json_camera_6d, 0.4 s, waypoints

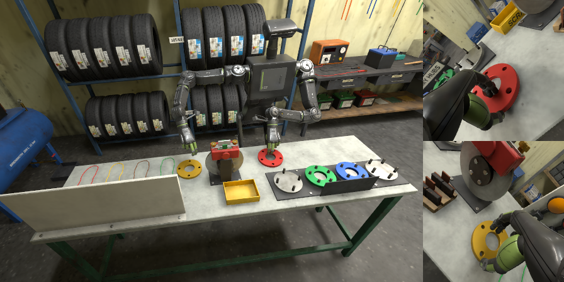R -113 49 1120, 6 78 62, 42 54 -73, 61, tips 15 9 124, 24 85 125, 6 85 125, -10 40 66, -21 39 60. L 348 53 1191, 5 83 56, 7 -56 82, 35, tips 15 -21 124, 23 -72 125, 7 -71 124, -10 -43 56, -22 -41 51. Base. Camera 820, -5 -79 -62
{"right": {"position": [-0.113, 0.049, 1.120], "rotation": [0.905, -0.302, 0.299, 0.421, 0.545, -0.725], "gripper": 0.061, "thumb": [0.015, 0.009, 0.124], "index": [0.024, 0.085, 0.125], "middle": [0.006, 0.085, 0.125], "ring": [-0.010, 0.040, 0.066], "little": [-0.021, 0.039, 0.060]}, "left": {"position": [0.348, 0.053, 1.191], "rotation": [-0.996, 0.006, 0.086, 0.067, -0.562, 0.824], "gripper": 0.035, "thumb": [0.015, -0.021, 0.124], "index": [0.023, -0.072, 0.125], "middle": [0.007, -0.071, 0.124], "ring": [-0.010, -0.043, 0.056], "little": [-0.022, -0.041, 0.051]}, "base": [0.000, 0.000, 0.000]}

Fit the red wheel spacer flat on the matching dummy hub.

{"right": {"position": [-0.113, 0.049, 1.120], "rotation": [0.905, -0.302, 0.299, 0.421, 0.545, -0.725], "gripper": 0.061, "thumb": [0.015, 0.009, 0.124], "index": [0.024, 0.085, 0.126], "middle": [0.006, 0.085, 0.125], "ring": [-0.010, 0.040, 0.066], "little": [-0.022, 0.039, 0.059]}, "left": {"position": [0.350, 0.062, 1.198], "rotation": [-0.996, 0.008, 0.085, 0.066, -0.567, 0.821], "gripper": 0.022, "thumb": [0.016, -0.024, 0.124], "index": [0.023, -0.070, 0.125], "middle": [0.007, -0.070, 0.124], "ring": [-0.010, -0.043, 0.056], "little": [-0.021, -0.041, 0.051]}, "base": [0.000, 0.000, 0.000]}
